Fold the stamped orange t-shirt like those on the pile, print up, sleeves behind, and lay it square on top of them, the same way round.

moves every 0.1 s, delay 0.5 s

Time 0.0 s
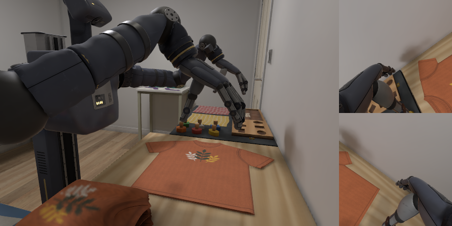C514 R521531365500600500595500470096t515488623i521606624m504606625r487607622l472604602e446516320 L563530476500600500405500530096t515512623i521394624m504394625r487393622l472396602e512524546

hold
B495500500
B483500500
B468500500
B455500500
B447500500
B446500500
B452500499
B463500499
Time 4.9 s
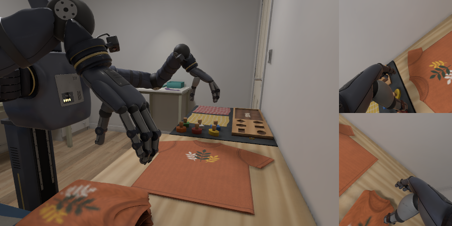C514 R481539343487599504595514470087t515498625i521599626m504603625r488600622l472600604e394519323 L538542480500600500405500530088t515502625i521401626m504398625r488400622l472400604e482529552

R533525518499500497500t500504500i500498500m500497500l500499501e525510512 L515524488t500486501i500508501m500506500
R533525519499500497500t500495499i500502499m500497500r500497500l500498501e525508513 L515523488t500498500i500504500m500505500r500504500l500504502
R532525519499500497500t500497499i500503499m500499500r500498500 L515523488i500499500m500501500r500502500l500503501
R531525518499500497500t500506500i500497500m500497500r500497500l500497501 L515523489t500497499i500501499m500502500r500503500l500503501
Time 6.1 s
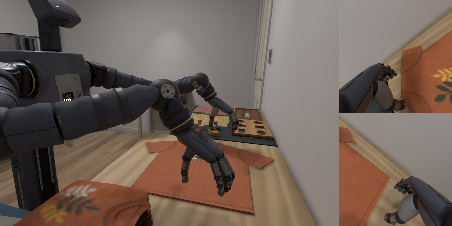C514 R522571365496600501595504470069t515505625i521590626m504590625r488589622l472591608e427533340 L557571465499600500405499530066t515491625i521410626m504410625r488411621l472410609e486541535

R509507505t500512499i500492500m500494500 L504506496
R503502502499500499500t500500499i500498500m500498500 L501502499
Rt500507500i500496500m500497500
R499499500t500493500i500503500m500501500
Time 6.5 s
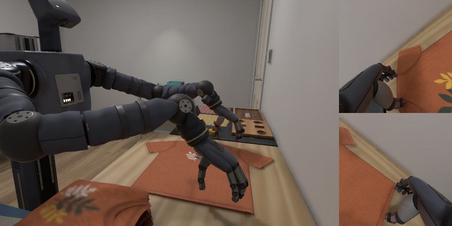C514 R532578370499600501595501470060t515511625i521586626m504587625r488586622l472587609e434536348 L562578461500600500405500530060t515489625i521415626m504414625r488414621l472413609e487543530

hold
hold
R500502500 L500502500
R499504500 L500504500e500498502
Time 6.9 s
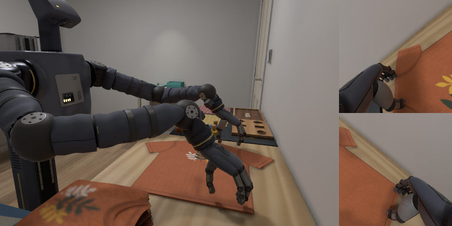C514 R535580372500600500595500470054t515514624i521582626m504583625r488585622l472587609e436537350 L563580460500600500405500530061t515491624i521415626m504415625r488414621l472413609e487544528

R499506500 L500506500500500499500
R500506500 L500506500
R500507500500500499500 L499507500
R499507500 L500507500
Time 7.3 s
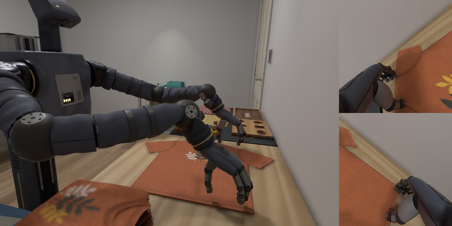C514 R535580371500600500595500470059t515510624i521584626m504584625r488585622l472587609e436537350 L563580460500600500405500530061t515491624i521415626m504415625r488414621l472413609e487544528

R499506500 L500506500
R500504500 L500505500
R500503500
hold
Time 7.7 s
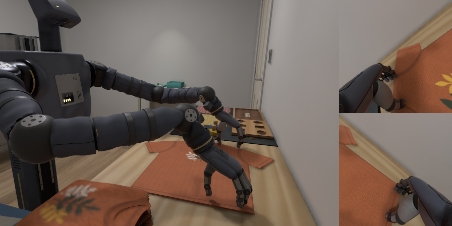C514 R535583372501600500595499470059t515510624i521584626m504584625r488585622l472587609e435538350 L563583460501600500405501530061t515491624i521415626m504415625r488414621l472413609e487544529

hold
hold
Rt500503500m500499500r500494500l500494500 L500502500t500497500i500501500m500501500r500506500l500505500
R500502500t500510500i500496500m500497500 Lt500488500i500506500m500503500
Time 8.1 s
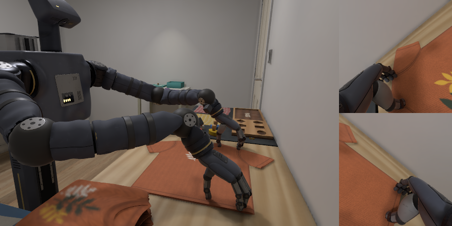C514 R534585372501600500595499470060t515509624i521584626m504584625r488585622l472587609e435539350 L563585460501600500405501530061t515491624i521415626m504415625r488414621l472413609e486545529

Rt501520498i500490499m500495499 Lt501476497i500512499m500507499
Rt502530494i500484498m500492498r500497500l500498500 Lt502465492i500518497m500510498r500503500l500502500
Ri500486498m500491499r500495500l500496500 Lt502474493i500515497m500511498r500506500l500506500
Rt500510498i500492499m500492500r500492500l500493500 Lt501490498i500509499m500509500r500510500l500509500
Rt500499501i500498500m500496501r500494500 Lt500503502i500502501m500504501r500507500
Rt499489504i500503501m500501501r500499500l500499500 Lt499513504i500496501m500499501r500501500l500501500
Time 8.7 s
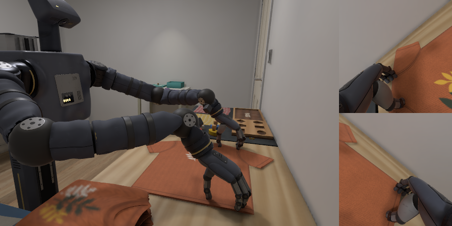C514 R534585372501600500595499470049t515517624i521581626m504581625r488580622l472581609e435539350 L563585460501600500405501530048t515482624i521420626m504418625r488420621l472418609e486545529

Rt499482504i500508501m500505501r500505500l500504500 Lt498521504i500490501m500494501r500494500l500494500
Rt499481503i500509501m500506501r500506500l500506500 L500501500t499522504i500489502m500493501r500493500l500493500
Rt499483502i500508501m500506501 Lt499519503i500490502m500494501
Rt499487501 Lt500514501i500493501
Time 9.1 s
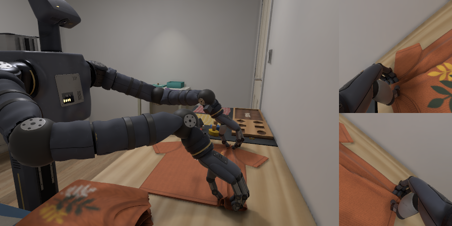C514 R534585372501600500595499470018t516537620i521568624m504572624r488573622l472575609e435540350 L563585460501600500405501530013t517460620i521434624m504430624r488429622l472426609e486545529

Rt499490500i500501500m499503500 L500502500500500500500t500510500i500495500
Rt499493500 Lt500508500i500496500
Rt500504500i500499500m500499500r500495500l500495500 Lt500501500i500499500r500503500l500503500
Rt501514499i500495500m500497500 Lt500488499i500506499m500502499r500506500l500505500
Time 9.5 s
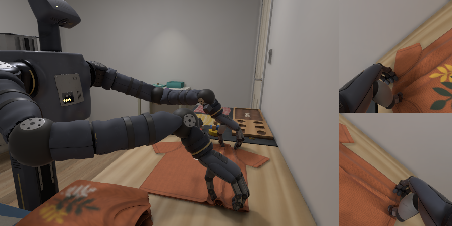C514 R534585372501600500595499470042t515520624i521577625m504577625r488578622l472580609e435539350 L563585460501600500405501530043t515481624i521424626m504423625r488422622l472420609e486545529

Rt502524496i500491499m500494499 Lt501477497i500511499m500505499
Rt502529493i500487497m500493498 Lt502468493i500516497m500508498
Rt502522494i500488497m500492498r500497500l500497500 L501502500t503470491i500516497m500509498r500502500l500503500
Rt500507499i500494499m500495500r500495500l500495500 Lt501484495i500511498m500507499r500505500l500505500
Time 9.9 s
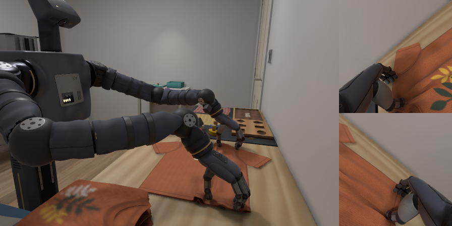C514 R534585372501600500595499470051t515512624i521578625m504579625r488578622l472580609e435539350 L563585460501600500405501530053t515489624i521420626m504422625r488422622l472420609e486545529

Rt499497502i500498501m500497501r500494500l500494500 Lt500499501i500504500m500505500r500507500l500507500
Rt499492503i500501501r500494500l500494500 Lt499508504i500500501m500502501r500507500l501507500
Rt499493503i500501501m500499501r500495500l500495500 Lt499508504i500499501r500504500l501504500
Rt499494503 Lt499511503i500497501m500499501r500499500l500499500
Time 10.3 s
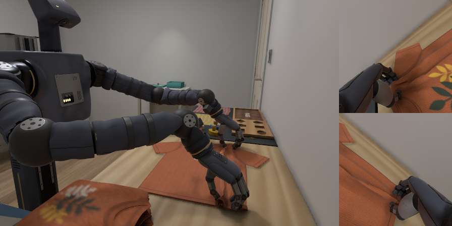C514 R534586371501600500595499470013t517541619i521566623m504571623r488573622l472575609e435540350 L563586460501600500405501530012t517459619i521435623m504429623r488428622l472425609e486545529

Rt499495502i500502501 Lt499513503i500494501m500498501r500496500l500496500
Rt500496501r500498500l500498500 Lt499513503i500493502m500497501r500495500l500495500
Rm500499500 Lt499511503i500493502
Rt500497501 Lt500509502
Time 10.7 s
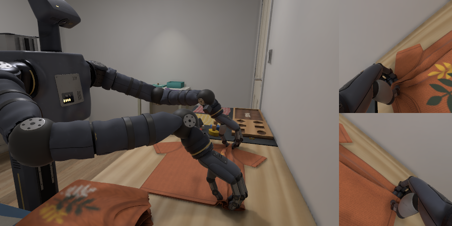C514 R534585372501600500595499470015t516537621i521565624m504568624r488566622l472568609e435540350 L563585460501600500405501530010t516460621i521438624m504434624r488435622l473433609e486545529

Rt500497501 Lt500499500i500499500m500501500r500506500l500506500
Rt500496501r500502500l500502500 Lt501492499i500504499m500502500
Rt500499500r499500500l501500500 Lt501485496i500507498m500504499
Rt500504499i500498500m500499500 Lt502479494i500511498m500505499
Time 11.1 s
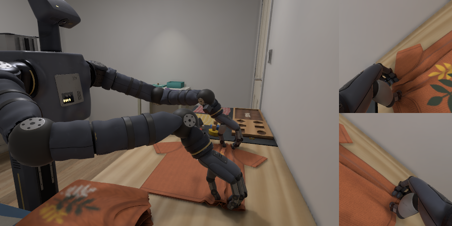C514 R534585372501600500595499470019t516533623i521566625m504568625r488563622l472565609e435540350 L563585460501600500405501530026t515473624i521432625m504431625r488431622l473429609e486545529

Rt501510497i500495499m500497499r500499500l500499500 Lt502481493i500510497m500505498r500501500l500501500
Rt501511497i500494499 Lt501490496i500506498r500501500l500501500
Rt501516495i500491498m500495499 Lt501493497i499506498m500504499r500503500l500503500
Rt501514495i500492498m500496499r500499500l500499500 Lt500495499m500503500
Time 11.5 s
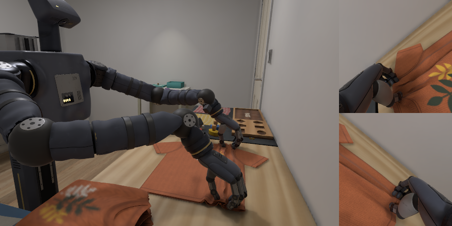C514 R534585372501600500595499470020t516532623i521566625m504567625r488564622l472566609e435539350 L563585460501600500405501530020t515468623i521434625m504433625r488436622l473434609e486545529

Rt502518492i499489496m500494498r500498500l500498500 Lt502486494i499510497m500505499
Rt502515493m500495498r500497500l500497500 Lt502485494i500511497m500505499r500502500l500502500
Rt502517491i499487495m500494498 Lt502482491i500514495m500506498
Rt502517491i500486495r500498500l500498500 Lt502481491m500506498r500502500l500502500
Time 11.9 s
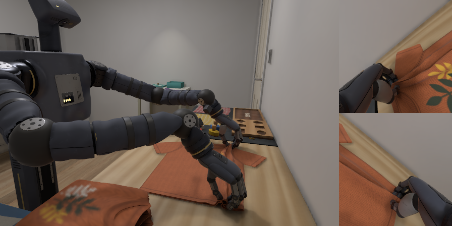C514 R534585372501600500595499470005t516542620i521561624m504564624r488563622l472565609e435540350 L563586460501600500405501530003t517456619i521440623m504437623r488438622l472436609e486545529

Rt503518491i500485495m501495499r500498500 Lt502480490i499515495m500507498l500502500
Rl500498500 Li499516495r500502500
Rt502519490i499484494m501495499r500498500 Lt503480489i499517494m500508497l500502500
Ri499483494m500494499r500498500l500498500 Lt503479489r500502500l500502500
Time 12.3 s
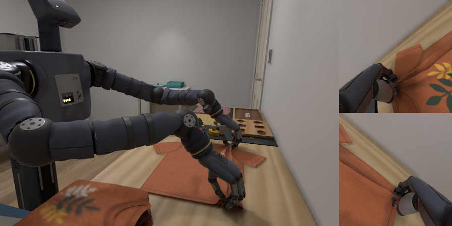C514 R534585372501600500595499470000t516547619i520561624m504559623r488560622l472562609e435540350 L563585460501600500405501530000t516455620i521440624m504439624r488441622l472439609e486545529

Rt502520490m500494498 Li500518493m501508497
Rl500498500 Lr500502500
Rt503521489i499482493m500494497r500498500 Lt503478488l500501500
Rt503521488m500493497l500498500 Lm500508497
Ri499481493 Lt502477488
hold
Li498518493
Rt503522488r500499500 Lm501508497r500501500l500501500
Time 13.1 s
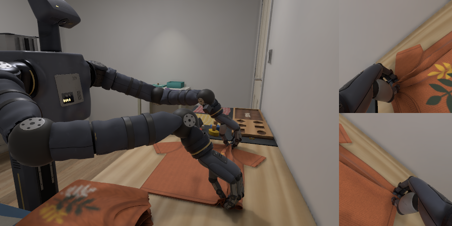C514 R534585372501600500595499470000t517548620i521561625m504558624r488556622l472558609e435540350 L563585460501600500405501530000t517455621i522440625m504441624r488444622l472442609e486545529

Li498519493
Lt502477488
Ri499481492l501499500 Lt502476487m500508496
Rm501493497 Li498519492r500501500l500501500
R499498501 L499498500m500509496
R498493501 L498494500
R497488501e499492496 L497488501m501508497
R496484501e499490495 L495484502
R495482501 L494482502
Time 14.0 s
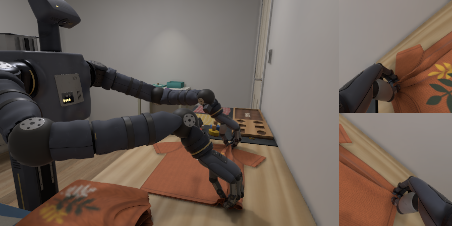C514 R534585372501600500595499470000t517548620i523560625m504557624r488554622l473556609e435539350 L563585460501600500405501530000t518454621i523440625m504442624r488446622l472444609e486545529

R494482502 L494482502i497520492
R494481501 L495481502500500501500
R495481501500500501500 L495480502t501475487
R495482501 L494481501r500501500l500501500
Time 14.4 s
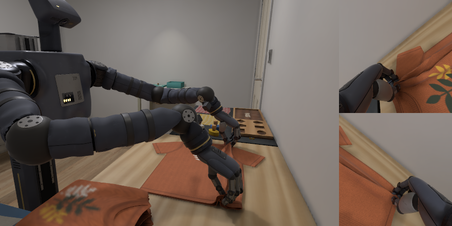C514 R533581372501600500595499470000t517549620i523560625m505557624r488554622l473556609e434537348 L561581461501600500405501530000t518454621i523440625m504443624r488446622l472445609e487544530

R495482502 L494483502
R495485501 L496486502t501475486m500508496
R496488501 L497488501
R498493500 L498492500
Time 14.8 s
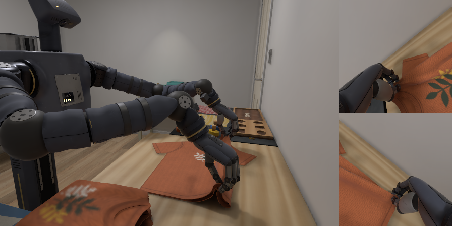C514 R531573372501600500595499470000t517549620i523560625m505557624r488554622l473556609e433534347 L559573462501600500405501530000t518454621i524441626m504444624r488446622l472445609e487541532

L499497500i495521492r500501500
R500499500
Li497521491l500501500
Lt503475486i501522491
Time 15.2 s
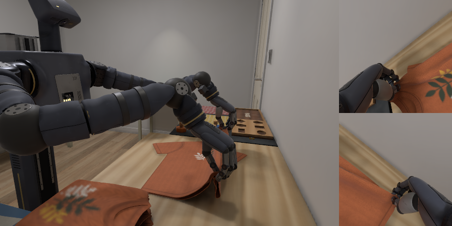C514 R529566373500600500595500470000t517549620i523560625m505557624r488554622l473556609e433531346 L557566462500600500405500530000t518454622i524440626m504444624r488447622l472445609e487539533

Lm501507497
hold
Lm501508497
hold
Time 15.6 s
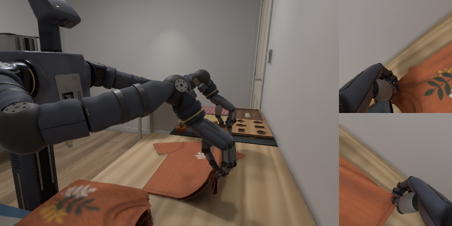C514 R529566373500600500595500470000t517549620i523560625m505557624r488554622l473556609e433531346 L557566462500600500405500530000t517453621i519440626m503445624r488448622l472446609e488538533

Lt501475486
Lr500501500
hold
R497498501 L497497501
R494495502 L494494502
R491492502 L491492503
R489490503 L489490504
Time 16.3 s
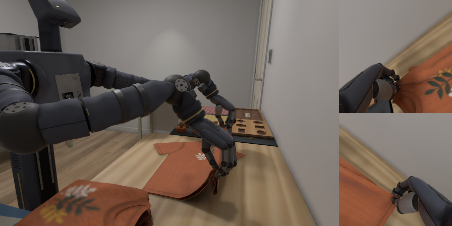C514 R529566373500600500595500470000t517549620i523560625m505557624r488554622l473556609e433531346 L557566462500600500405500530000t519453621i527442626m504445624r488449622l472446609e488539533

R487489504 L487489504
R486488504 L486488504
R485488504e492494492 L485488504
R484487505e494492493 L484487505
R483486504 L484486505e498493510
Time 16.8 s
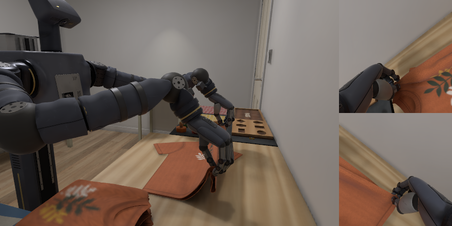C514 R526563374500600500595499470000t517549620i523560625m505557624r488554622l473556609e432530344 L554563463501600500405501530000t519453621i527442626m504445625r488449622l472446609e487538536

R483485505 L484485505
R483486505 L483485505
R483486505 L483486505
R483485505 L483486505
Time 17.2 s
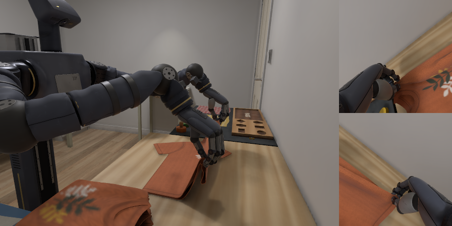C514 R520558376501600500595499470000t517549620i523560625m505557624r488554622l473556609e429528341 L548558465501600500405501530000t519453621i527442626m504445625r488449622l472446609e486537539

R483486504 L483486505
R484487504 L484486505
R485487504 L485487505
R486488504 L486488504
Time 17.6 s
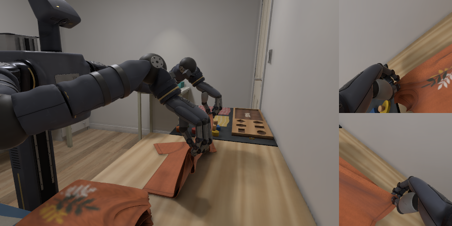C514 R513552378501600500595499470000t517549620i523560625m505557624r488554622l473556609e426526338 L541552467501600500405501530000t519453621i527442626m504445625r488449622l472446609e485534543

R487489504 L487489504
R489490503 L489490503
R491491503 L491492503
R493494502 L494495502
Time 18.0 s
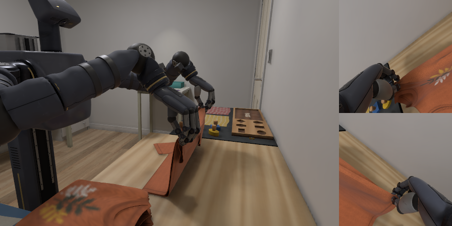C514 R506546380501600500595499470000t517549620i523560625m505557624r488554622l473556609e424524337 L534546470501600500405501530000t519453621i527442626m504445625r488449622l472446609e484532546

L497498501
L499499500
hold
hold
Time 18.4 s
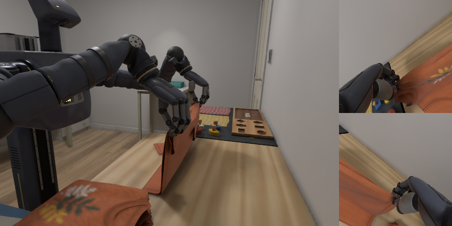C514 R500542382501600500595499470000t517549620i523560625m505557624r488554622l473556609e423522336 L529542471501600500405501530000t519453621i527442626m504445625r488449622l472446609e484531548

hold
hold
hold
hold
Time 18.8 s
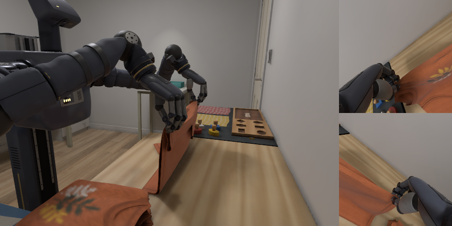C514 R499541382500600500595500470000t517549620i523560625m505557624r488554622l473556609e422522335 L527541472500600500405500530000t519453621i527442626m504445625r488449622l472446609e484530548

hold
R501504500 L501504500
R502508500 L502507500
R503510499 L502510499
R503510499 L503511499
R504510499 L504511499
R505511499 L505510499
R506511498 L506511498
R506511498 L506511498
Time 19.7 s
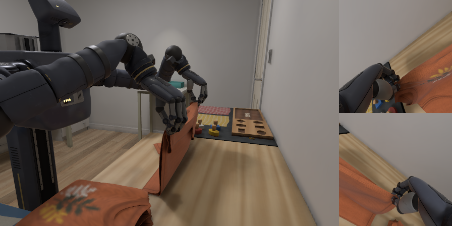C514 R500543382500600500595500470000t517549620i523560625m505557624r488554622l473556609e422523336 L528543472500600500405500530000t519453621i527442626m504445625r488449622l472446609e483531548

R507510498 L508510498
R509509498e501502501 L509509497
R511509497e503499502 L510509496
R512508496e503501502 L511509496
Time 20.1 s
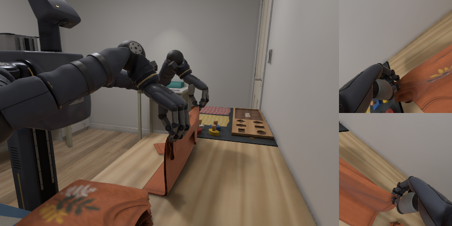C514 R502548382500600500595500470000t517549620i523560625m505557624r488554622l473556609e422525336 L530547471500600500405500530000t519453621i527442626m504445625r488449622l472446609e483534548

R512508496 L512509497e502500496
R512508497 L513508497
R511509497 L512508497
R511509497 L510509497
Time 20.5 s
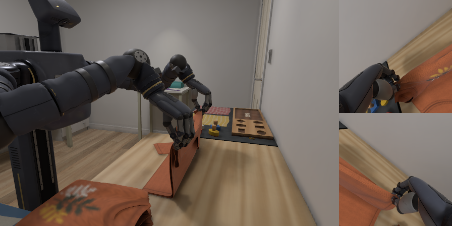C514 R505552380500600500595500470000t517549620i523560625m505557624r488554622l473556609e423526337 L534552470500600500405500530000t519453621i527442626m504445625r488449622l472446609e483535547

R510509497 L510509497
R509509497 L510509497
R509509497 L509509497
R509509497 L508508497
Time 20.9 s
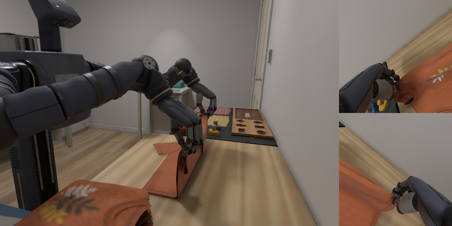C514 R510556379500600500595500470000t517549620i523560625m505557624r488554622l473556609e425528338 L539556468500600500405500530000t519453621i527442626m504445625r488449622l472446609e484536545

R508508497 L508508498
R507507498 L507507498
R506506498 L507506498
R505505498 L505506499
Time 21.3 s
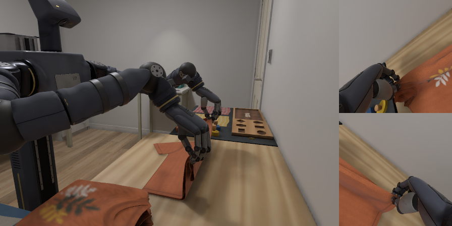C514 R515560377500600500595500470000t517549620i523560625m505557624r488554622l473556609e427529339 L543560467500600500405500530000t519453621i527442626m504445625r488449622l472446609e485537542

R503503499 L503504499
hold
R500500500
hold
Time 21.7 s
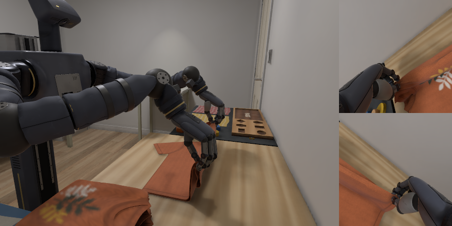C514 R518563376500600500595500470000t517549620i523560625m505557624r488554622l473556609e428531341 L547563466500600500405500530000t519453621i527442626m504445625r488449622l472446609e485539540

hold
hold
hold
hold
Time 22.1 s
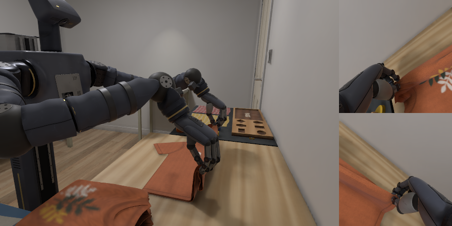C514 R519564376500600500595500470000t517549620i523560625m505557624r488554622l473556609e428531341 L548565465500600500405500530000t519453621i527442626m504445625r488449622l472446609e485539540

hold
R502503500 L502503500
R504506499 L504506499
R505508498 L505508498
R506508498 L506508499
R507508498 L507508499
R507509498 L507509498
R508509498 L508509497
R509509497 L509509497
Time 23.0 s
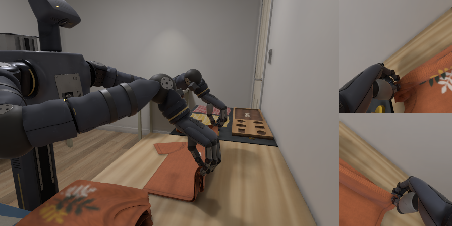C514 R521566376500600500595500470000t517549620i523560625m505557624r488554622l473556609e429532342 L549566465500600500405500530000t519453621i527442626m504445625r488449622l472446609e485540539

R509509497 L510509497
R510509497 L510509498
R511509497 L510509497
R511509497 L511509497
